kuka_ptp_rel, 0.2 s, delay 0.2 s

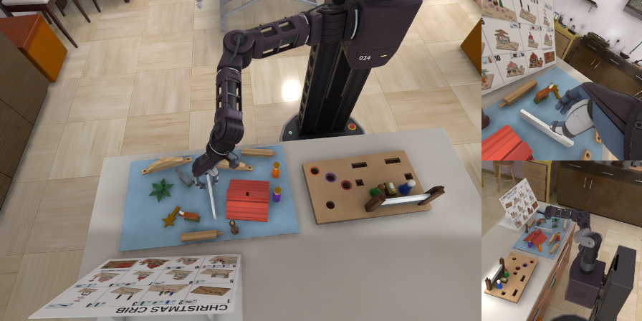R joints 111 75 -122 74 61 -63 95, 497 -584 864, 24 5 -97, 16 -99 -1, 20, tips 13 23 105, 20 56 105, 6 56 105, -8 34 56, -18 33 50. Torso joints 545. Base. Camera 832 -454 1597, -48 -3 -87, 6 100 -7

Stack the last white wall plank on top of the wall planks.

PTP_REL {A1 -2.81, A2 -0.90, A3 -0.26, A4 -1.03, A5 -0.52, A6 2.23, A7 2.05}
